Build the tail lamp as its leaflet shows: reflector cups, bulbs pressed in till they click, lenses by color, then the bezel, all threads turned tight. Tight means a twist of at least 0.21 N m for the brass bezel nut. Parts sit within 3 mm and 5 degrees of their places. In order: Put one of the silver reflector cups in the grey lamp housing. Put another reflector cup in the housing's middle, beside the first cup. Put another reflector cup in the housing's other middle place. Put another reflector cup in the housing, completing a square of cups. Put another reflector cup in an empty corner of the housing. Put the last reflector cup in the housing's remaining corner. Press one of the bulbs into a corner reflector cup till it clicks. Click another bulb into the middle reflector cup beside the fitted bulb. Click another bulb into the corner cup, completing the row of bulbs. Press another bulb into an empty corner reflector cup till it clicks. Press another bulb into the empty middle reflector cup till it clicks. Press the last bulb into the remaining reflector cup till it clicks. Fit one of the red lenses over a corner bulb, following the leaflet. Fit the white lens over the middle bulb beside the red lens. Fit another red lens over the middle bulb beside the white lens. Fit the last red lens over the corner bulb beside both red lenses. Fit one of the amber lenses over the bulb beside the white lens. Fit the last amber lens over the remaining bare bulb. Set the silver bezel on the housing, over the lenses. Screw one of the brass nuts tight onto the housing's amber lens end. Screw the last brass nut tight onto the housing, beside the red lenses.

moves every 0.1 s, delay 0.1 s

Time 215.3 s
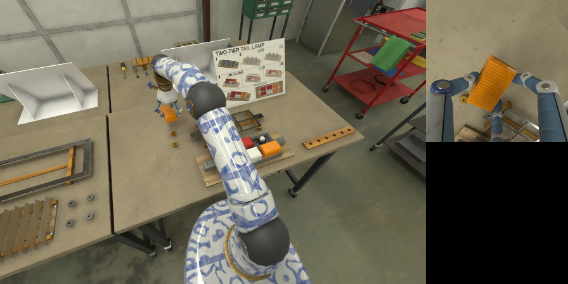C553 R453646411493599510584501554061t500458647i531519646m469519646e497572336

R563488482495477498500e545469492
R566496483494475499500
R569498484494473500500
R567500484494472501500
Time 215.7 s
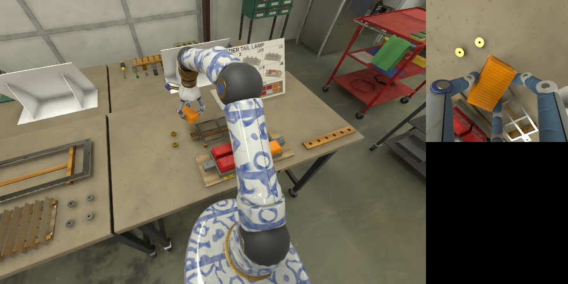C553 R479641403492600501562504579061t500458647i532519646m469519646e515557332

R568500484494472501500
R568500484494472502500
R568500484493471503500
R567500484494472503500
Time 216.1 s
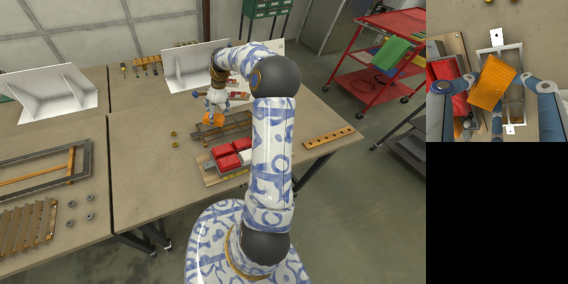C553 R507641396491599490525512596061t500458647i532519646m469519646e531552328

R567501484494474503500
R565501485495476504500
R562502485495478504500
R557503486496481504500
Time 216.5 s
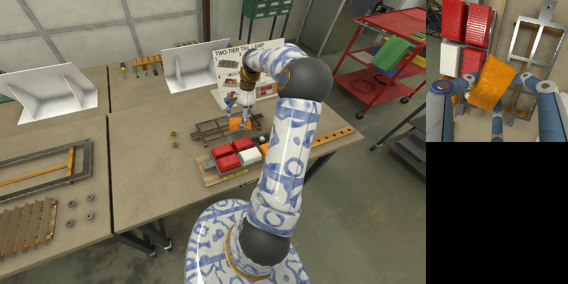C553 R534642389491598480488519598061t500458647i532519646m469519646e544551325

R549505488496485503500e526507498
R537510491497489502500
R528514493498492502500
R518515496499495501500
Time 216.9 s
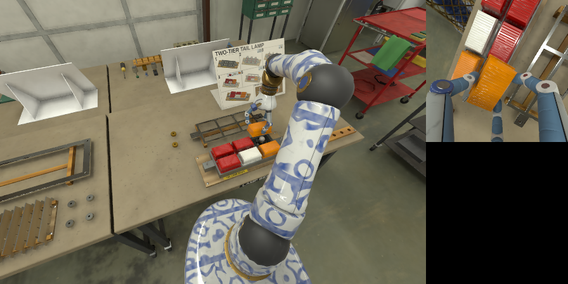C553 R552645384491596474468522592061t500458647i532519646m469519646e555554324

R511514497
R504509499
R501503499
hold
